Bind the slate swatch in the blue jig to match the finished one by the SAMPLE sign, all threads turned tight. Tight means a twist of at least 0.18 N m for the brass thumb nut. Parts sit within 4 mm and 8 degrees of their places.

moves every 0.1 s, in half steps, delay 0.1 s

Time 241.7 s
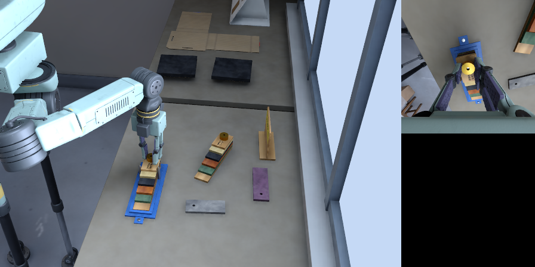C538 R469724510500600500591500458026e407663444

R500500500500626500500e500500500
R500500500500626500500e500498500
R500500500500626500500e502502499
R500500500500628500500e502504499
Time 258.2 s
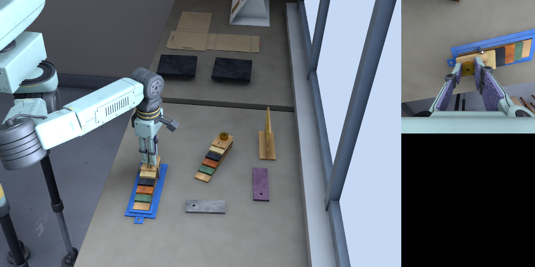C538 R469724510500600500468500405026e407662444

R498500501500532500500
R500500500500498500500
hold
hold
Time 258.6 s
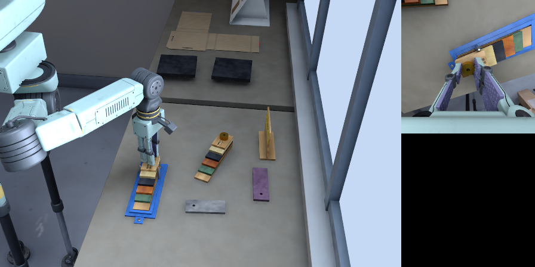C538 R469724510500600500454500411026e407663444

hold
hold
R500500500500498500533
hold
hold
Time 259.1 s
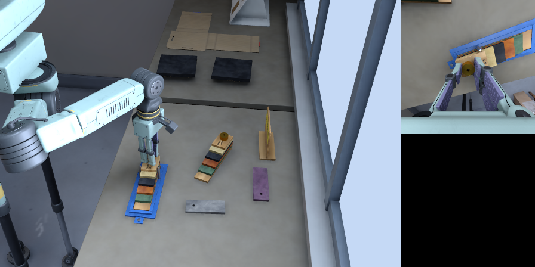C538 R469724510500600500458500409027e407663444

R500500500500500500500
hold
hold
hold
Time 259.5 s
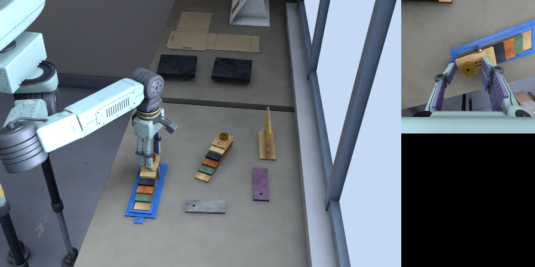C538 R469724510500600500458500409057e408664444

R500494500
R500484500
R498464501498500492500
R498444501498500484500
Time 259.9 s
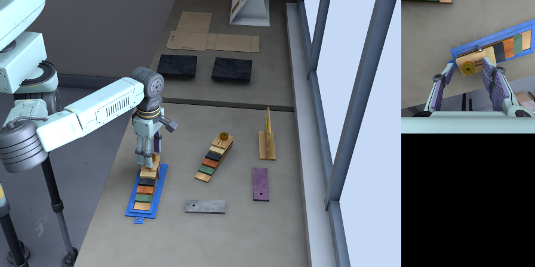C538 R469723510500600500458500409059e407663444

R494426502494500471500
R494416500490500457500
R492418500489500451500e429488497
R492426502491500453500
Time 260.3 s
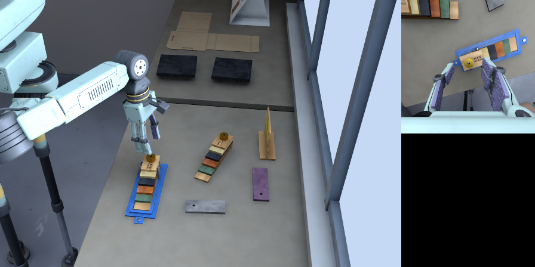C538 R469711510515599497458503409059e398658445

R494446502494500462500
R498464501495500474500
R500482500
R500494500499500496500
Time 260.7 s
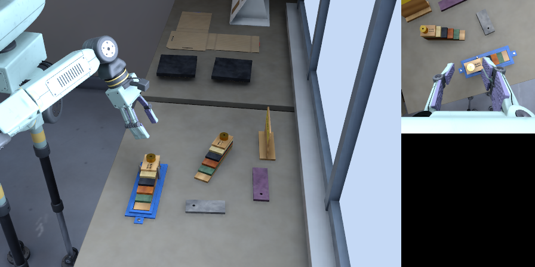C538 R467697510545589490460510409059e387658444

hold
hold
hold
hold
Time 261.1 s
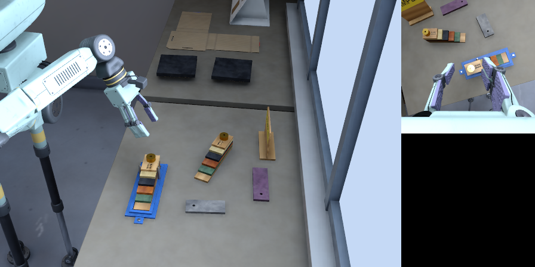C538 R467696510547588490461511409059e386658444

hold
hold
hold
hold
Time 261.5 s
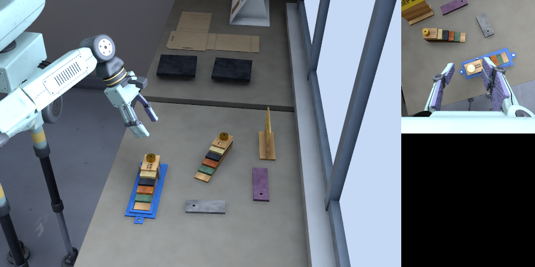C538 R467696510547588490461511409059e387658444

hold
hold
hold
hold
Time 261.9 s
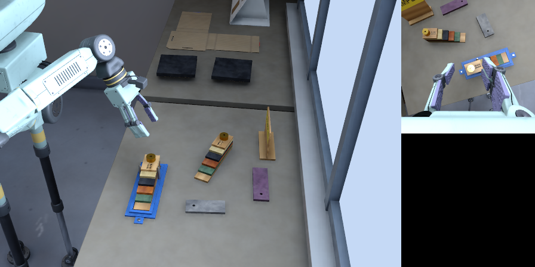C538 R467696510547588490461511409059e387658444

done
